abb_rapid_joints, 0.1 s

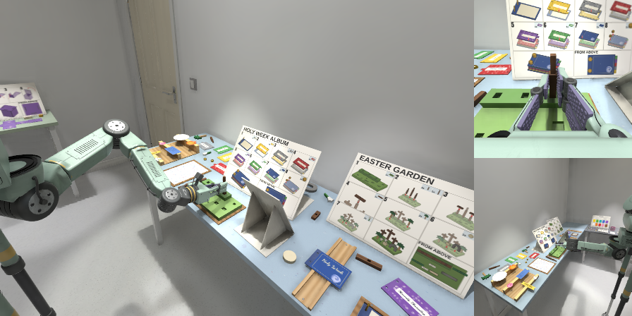R joints -35 102 114 126 -5 -84 64, 815 -143 886, 98 -1 -19, -1 -100 0, 13. Torso joints 618. Base. Camera 307 -762 1439, 62 64 -46, 73 -68 2
MoveAbsJ [-35.2,102.3,114.3,126.0,-5.4,-83.9,63.7], vmax, fine, tool0;
g_MoveTo 13.1;
Set_torso [618.0];
Set_base [0.0,0.0,0.0];

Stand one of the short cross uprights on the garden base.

MoveAbsJ [-35.0,101.7,114.9,125.7,-4.7,-84.1,63.4], vmax, fine, tool0;
g_MoveTo 0.0;
